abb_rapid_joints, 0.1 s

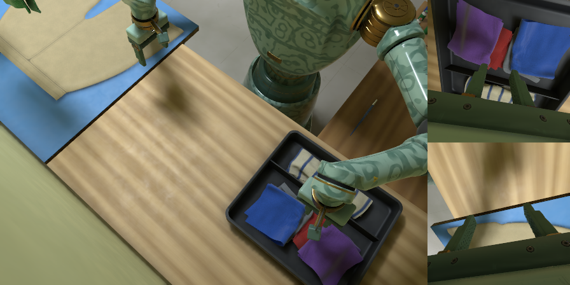R joints 87 51 -60 116 140 -139 26, 474 -237 147, 1 1 -100, 100 0 1, 81. L joints 98 56 -75 88 127 -132 77, 561 398 140, 0 16 -99, -1 -99 -16, 38. Torso joints 213. Base. Camera 855 307 933, -32 -26 -91, -65 76 1
T_ROB_R: MoveAbsJ [87.1,50.7,-60.3,116.1,140.4,-139.0,25.5], vmax, fine, tool0;
T_ROB_R: g_MoveTo 80.9;
T_ROB_L: MoveAbsJ [98.3,56.3,-75.1,88.1,126.8,-132.3,77.4], vmax, fine, tool0;
T_ROB_L: g_MoveTo 38.3;
Set_torso [213.0];
Set_base [0.0,0.0,0.0];

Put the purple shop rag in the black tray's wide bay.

T_ROB_L: MoveAbsJ [98.4,56.5,-74.9,87.8,127.3,-132.2,76.8], vmax, fine, tool0;
